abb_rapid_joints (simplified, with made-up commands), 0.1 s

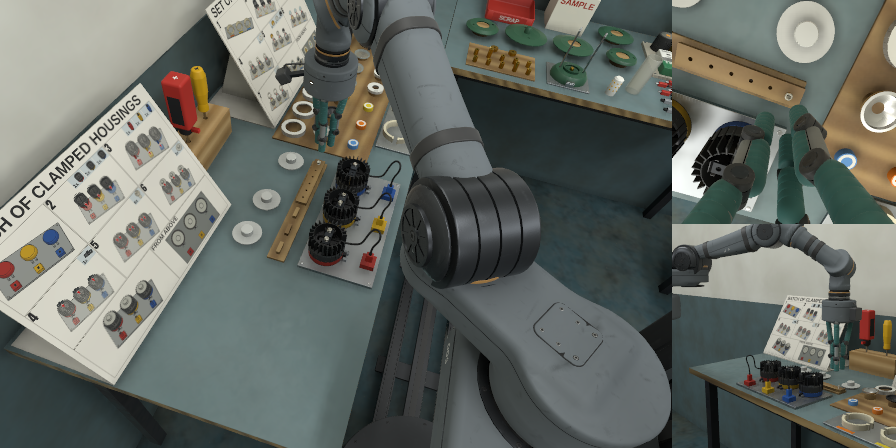R joints 33 26 66 57 -18 66 40, 442 -505 886, -1 0 -100, 89 -45 -1, 17. Torso joints 823. Base. Camera 272 210 1521, 10 -62 -78, -96 -28 10
MoveAbsJ [33.4,25.6,66.4,57.4,-18.4,66.4,40.0], v10, fine, tool0;
g_MoveTo 16.6;
Set_torso [822.5];
Set_base [0.0,0.0,0.0];

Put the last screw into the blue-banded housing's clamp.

MoveAbsJ [34.7,23.4,70.9,55.7,-17.0,62.5,32.1], v300, fine, tool0;
